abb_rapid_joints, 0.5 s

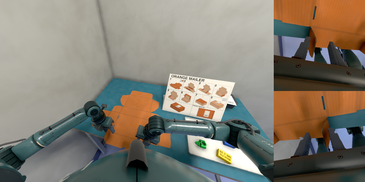R joints 48 32 -86 118 48 -78 101, 309 -34 74, 6 21 -98, -26 -94 -22, 45. L joints 27 43 -49 110 59 -88 34, 368 170 74, -5 -21 -98, -26 -94 22, 45. Torso joints 455. Base. Head 0 42. Camera 113 1 630, 74 0 -67, 0 -100 0
T_ROB_R: MoveAbsJ [48.2,31.8,-86.0,118.0,47.9,-77.6,100.7], vmax, fine, tool0;
T_ROB_R: g_MoveTo 44.7;
T_ROB_L: MoveAbsJ [27.2,42.9,-48.5,110.1,58.5,-87.8,33.8], vmax, fine, tool0;
T_ROB_L: g_MoveTo 45.3;
Set_torso [455.2];
Set_base [0.0,0.0,0.0];
Set_head [0.0,41.9];

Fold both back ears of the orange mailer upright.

T_ROB_R: MoveAbsJ [53.9,37.2,-83.4,103.4,59.8,-74.8,82.0], vmax, fine, tool0;
T_ROB_L: MoveAbsJ [40.9,32.0,-50.7,82.3,56.1,-88.6,20.3], vmax, fine, tool0;
Set_base [0.0,-0.1,0.0];
Set_head [0.2,41.9];
